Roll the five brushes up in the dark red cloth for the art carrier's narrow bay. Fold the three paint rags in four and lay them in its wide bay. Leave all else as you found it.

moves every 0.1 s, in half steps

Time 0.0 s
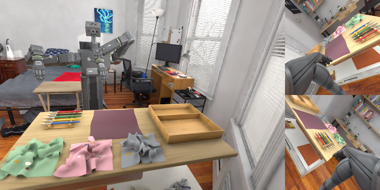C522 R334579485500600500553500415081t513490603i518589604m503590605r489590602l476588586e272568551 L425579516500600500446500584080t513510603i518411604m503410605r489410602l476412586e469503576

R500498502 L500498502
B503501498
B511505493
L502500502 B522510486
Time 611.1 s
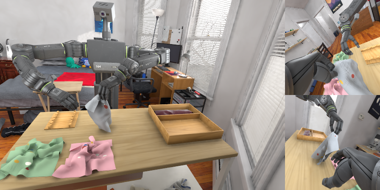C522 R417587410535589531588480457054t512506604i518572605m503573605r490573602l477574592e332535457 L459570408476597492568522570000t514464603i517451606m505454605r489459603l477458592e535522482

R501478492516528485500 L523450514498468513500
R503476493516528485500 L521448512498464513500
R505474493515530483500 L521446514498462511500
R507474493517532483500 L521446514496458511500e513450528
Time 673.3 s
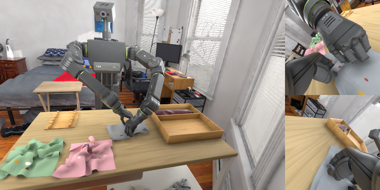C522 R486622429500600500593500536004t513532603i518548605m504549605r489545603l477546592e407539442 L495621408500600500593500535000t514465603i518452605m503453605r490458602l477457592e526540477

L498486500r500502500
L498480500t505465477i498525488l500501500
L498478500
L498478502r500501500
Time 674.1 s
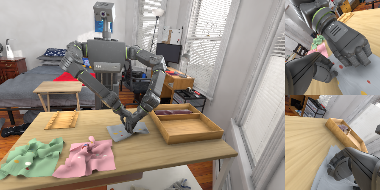C522 R486622429500600500593500536004t513532603i518548605m504549605r489545602l477546592e407539442 L495616408500600500593500535000t516464603i518451606m506454605r490460602l477459592e528536477

hold
Lt502465476
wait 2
R498500502
Rt501504499i500496499m500498500
R496502503t502517493i499489496m500494498
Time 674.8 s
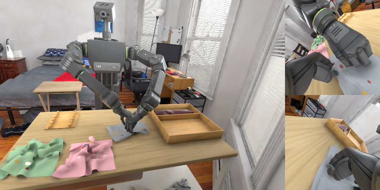C522 R486622429500600500593500536002t513533603i518547604m504548605r489545602l477546592e407539442 L495616408500600500594500535000t517464603i518451606m507454605r490460602l477459592e528536477

Rt505529483i499482492m500490496
Rt506531480i499481490m500490495r500499500l500499500
Rm501490495r500498500
Rt506531481i499479490l500498500
Rm501489495r500498499
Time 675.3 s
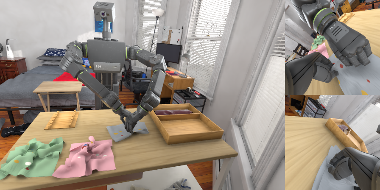C522 R486622429500600500593500536000t513536602i518548605m504547604r489544603l476545592e407539441 L495616408500600500594500535000t517464603i518451606m507454605r490460602l477459592e528536477

Rr500498499
R498502502t505531480i498477489m501488495r501497499l500498500
hold
hold
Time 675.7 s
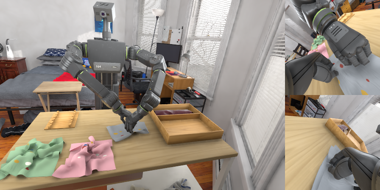C522 R486621429500600500593500536000t513537602i518548606m504546605r489542602l476543592e407539441 L494616408500600500594500535000t517464603i518451606m507454605r490460602l477459592e528536477

Rt505531480i498476488m500488494r500498500
R498500502
R498498502 L498496502
R498492502i498475488r500498499 L498494502
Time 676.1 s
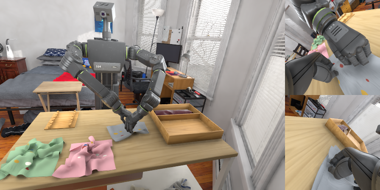C522 R486621429500600500593500536000t513537602i518549606m502546605r489542603l476542592e407539441 L494616408500600500594500535000t517464603i518451606m507454605r490460602l477459592e528536477

R498486502m502488494l500499500 L498490502
R500478502500502500500i498474487 L498488502
R500474502t505531480m501488494r500498500 L498486502
R501472504 L498486502
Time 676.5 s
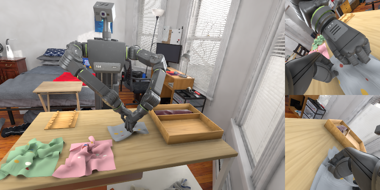C522 R487619429500600500594500535000t514538602i519549606m505546605r489540602l476541592e407536441 L495614408500600500594500535000t517464603i518451606m507454606r490460602l477459592e529535478

R499472504 L496486503500502500500
R498474502502502500500t505531479m500487493 L496488503
R498476502i497473486l500499499 L496488501
R500480502
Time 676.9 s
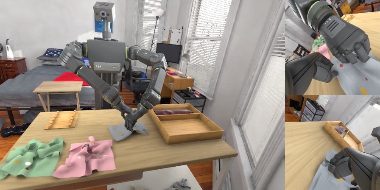C522 R487615429500600501594500535000t514538602i519550607m506546606r489539602l477541592e406533441 L494613408500600500594500535000t517464603i518451606m507454606r490460602l477459592e529534478

R500486502 L498492502
R498492502
L498496502
hold
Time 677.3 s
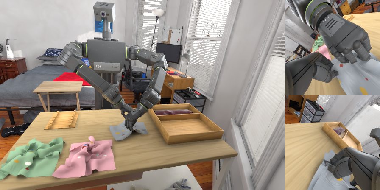C522 R487613429500600501594500534000t515538602i519550607m506546606r489539602l476540591e406532441 L494612408500600500594500535000t517464603i518451606m507454606r490460602l477459592e529533478

hold
R498498500
hold
R498496502 L498496502
R498492502 L498492502
R498486502 L498486502500502500500
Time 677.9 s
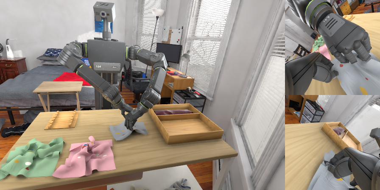C522 R487613429500600501594500534000t515538602i519550607m506546606r489539602l476540591e406532440 L494611408500600500594500535000t517464603i518451606m507454606r490460602l477459592e529533478

R498478502498502500500 L498478502
R498470502 L496472503
R501464504500504500500 L498464502500502500500
R501460504 L498460502
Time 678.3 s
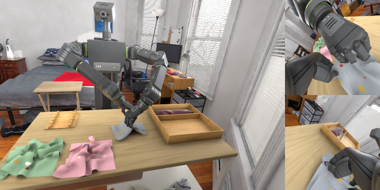C522 R487608429500600500594500533000t515538602i519550607m506546606r489539602l476540591e405528440 L494607408500600500594500533000t517464603i518451606m507454606r490460602l477459592e529530478

R501458504 L498458500500504500500
R500460502500502500500 L496462501
R498462502 L496464501
R498468502500502500500 L498470502500502500500
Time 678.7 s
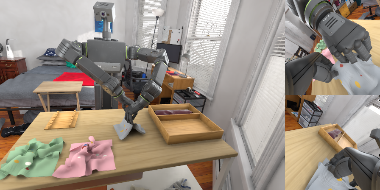C522 R487602429500600500595500532000t515538602i519550607m506546606r489539602l476540591e405523440 L494601407500600500595500532000t517464603i518451606m507454606r490460602l477459592e530527479

R498476502 L498476502
R498484502500502500500 L498484502
hold
R498496502
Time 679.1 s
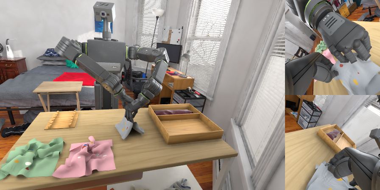C522 R487599429499600500595500531000t515538602i519550607m506546606r489539602l476540591e404521440 L494599407500600500595500531000t517464603i518451606m507454606r490460602l477459592e530525479

hold
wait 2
R498494502 L498492502
R500488500 L498486500498502500500
R500476498500502498500 L500476498496502499500
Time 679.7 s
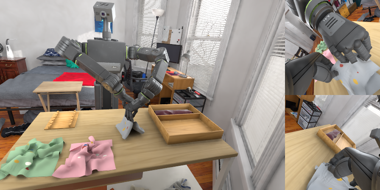C522 R488598429499600501595500531000t515538602i519550607m506546606r489539602l476540591e404520440 L494597407500600500595500531000t517464603i518451606m507454606r490460602l477459592e531525479

R502468498500504498500 L500470498494504499500
R501462496 L501464496493504497500
R501460494500504500500 L501462496493504497500
R501462494500504500500 L501462494493504497500
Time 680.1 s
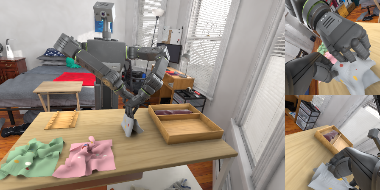C522 R488593428500600501596500529000t515538602i519550607m506546606r489539602l476540591e404517441 L495592406501600496596500529000t517464603i518451606m507454606r490460602l477459592e531522480

R502464491 L501464494493502497500
R502468491500504500500 L502470491491502498500
R504474487 L502474489491502498500
R503476485 L503476485491502498500
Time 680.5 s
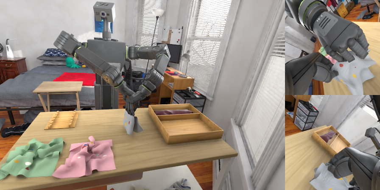C522 R489588426500600501596500527000t515538602i519550607m506546606r489539602l476540591e404514441 L495587404502600492596500527000t517464603i518451606m507454606r490460602l477459592e532519480

R505478483500502500500 L503478483493502497500
R505480483 L503480481494502499500
R505482483 L503482483494502499500
R504486487 L502486487494502499500
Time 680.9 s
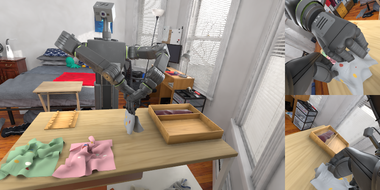C522 R490585423500600501596500527000t515538602i519550607m506546606r489539603l476540591e405514442 L496584401503599488596500526000t517464603i518451606m507454606r490460602l477459592e531519480

R502490491 L501490492
R499494496498502500500 L499494496
hold
L498498500
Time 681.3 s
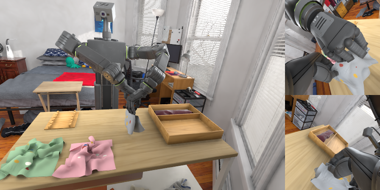C522 R491584422500600500597500526000t515538602i519550607m506546606r489539603l476540591e405514442 L496583400503599487597500526000t517464603i518451606m507454606r490460602l477459592e530519479

R498498502500500500500
hold
hold
hold
